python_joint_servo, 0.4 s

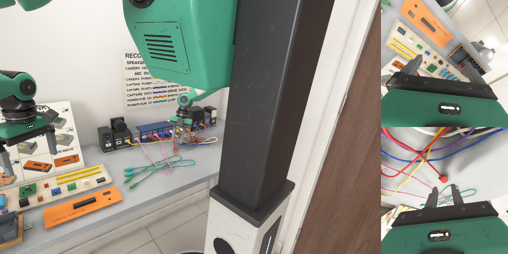R joints 41 52 -87 91 82 -50 -98, 432 -255 62, -14 36 -92, -77 -63 -13, 34. L joints 18 68 -52 125 53 -78 77, 368 342 212, 0 0 -100, -41 91 0, 110. Torso joints 841. Base. Camera -291 397 548, 64 -66 -39, -70 -71 5
right.servo_j([0.721, 0.899, -1.510, 1.591, 1.433, -0.865, -1.704])
right.gripper.move(0.034)
left.servo_j([0.322, 1.192, -0.915, 2.186, 0.932, -1.359, 1.337])
left.gripper.move(0.110)
torso.move(0.841)
base.move(0.000, 0.000, 0.000)

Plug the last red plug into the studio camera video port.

right.servo_j([0.765, 0.866, -1.560, 1.574, 1.403, -0.889, -1.968])
